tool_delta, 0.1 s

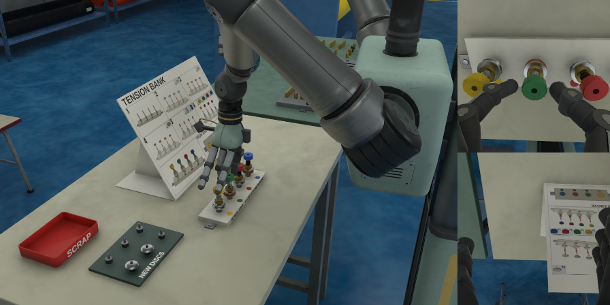R 17 397 1494, 0 100 0, -30 0 -95, 126, tips 0 -75 145, 23 74 147, 0 74 147, -23 74 147. L -5 615 1066, -2 100 -3, 47 4 88, 33, tips 0 26 145, 23 -99 132, 0 -24 147, -23 -99 132. Base. Camera 701, 0 46 89, 100 1 0

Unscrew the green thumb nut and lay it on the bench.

R500500500500500500500 L500500500500501556499t500500500i500496496m500500500r500496496 B500500500
